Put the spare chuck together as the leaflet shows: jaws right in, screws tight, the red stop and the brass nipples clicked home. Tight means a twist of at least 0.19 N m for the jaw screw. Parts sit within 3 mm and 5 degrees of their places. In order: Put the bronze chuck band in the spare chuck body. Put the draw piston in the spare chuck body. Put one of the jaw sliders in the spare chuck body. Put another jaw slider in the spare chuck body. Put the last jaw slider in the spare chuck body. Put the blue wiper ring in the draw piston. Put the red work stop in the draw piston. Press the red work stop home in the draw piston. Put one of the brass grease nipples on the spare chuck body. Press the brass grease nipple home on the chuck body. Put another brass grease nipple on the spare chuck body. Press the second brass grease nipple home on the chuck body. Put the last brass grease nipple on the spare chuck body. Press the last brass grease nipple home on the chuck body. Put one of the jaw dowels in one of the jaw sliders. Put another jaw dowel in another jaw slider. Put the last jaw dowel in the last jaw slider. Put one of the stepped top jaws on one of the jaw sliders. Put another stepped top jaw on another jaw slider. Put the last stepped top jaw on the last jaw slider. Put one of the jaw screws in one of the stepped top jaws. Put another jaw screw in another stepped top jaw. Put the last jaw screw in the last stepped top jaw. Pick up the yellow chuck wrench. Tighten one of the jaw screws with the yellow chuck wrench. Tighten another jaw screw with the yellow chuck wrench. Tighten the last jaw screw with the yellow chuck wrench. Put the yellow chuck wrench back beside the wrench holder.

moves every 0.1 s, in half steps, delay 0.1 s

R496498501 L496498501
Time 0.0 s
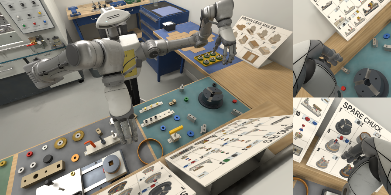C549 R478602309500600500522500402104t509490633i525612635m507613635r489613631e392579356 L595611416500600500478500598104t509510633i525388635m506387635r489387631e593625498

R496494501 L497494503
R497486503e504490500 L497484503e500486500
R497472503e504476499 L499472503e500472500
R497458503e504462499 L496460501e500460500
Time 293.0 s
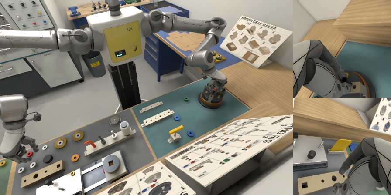C549 R366643299501600500471500404010t516533635i517571636m507547581r489543571e324553385 L590650386500600500401500516003t516463634i517436635m507451568r489454560e603595471

L499498503
hold
hold
L501502504501500502500
L503504503501500504500
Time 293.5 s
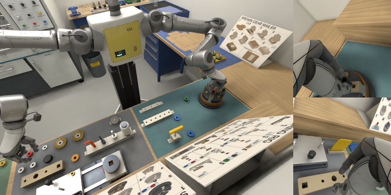C549 R366643299501600500471500404010t516533635i517571636m507547581r489543571e324553385 L590650386500600500401500516003t516463634i517436635m507451568r489454560e603595471

L503506503501500504500
L503506501500500504500
L503508501500500504500
L503506503500500504500
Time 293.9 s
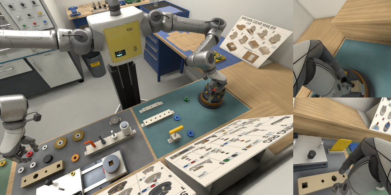C549 R366643299501600500471500404010t516533635i517571636m507547581r489543571e324553385 L590651386497600501401497516003t516463634i517436635m507451568r489454560e603596471

hold
hold
hold
L499504503
L499510503501500502500
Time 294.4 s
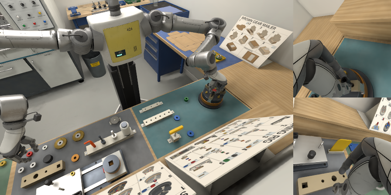C549 R366643299501600500471500404010t516533635i517571636m507547581r489543571e324553385 L590652386496600501401496516003t516463634i517436635m507451568r489454560e603596472

L501512502
L501510504
L501506504
hold
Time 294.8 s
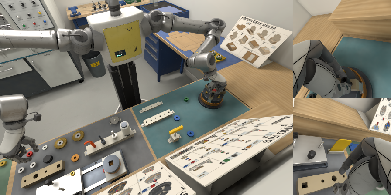C549 R366643299501600500471500404010t516533635i517571636m507547581r489543571e324553385 L590654386495600501401495516003t516463634i517436635m507451568r489454560e603597472

hold
L501504502
L501510502
L501512502502500499500
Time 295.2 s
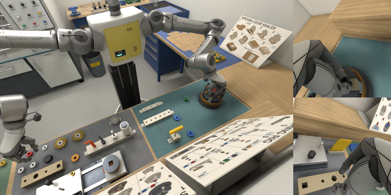C549 R365643299501600500471500404010t516533635i517571636m507547581r489543571e324553385 L590655386495600501401495516003t516463634i517436635m507451568r489454560e603597472

L501510502502502499500
L501506502500514500500
L501502502500526500500
L501502502500532500500
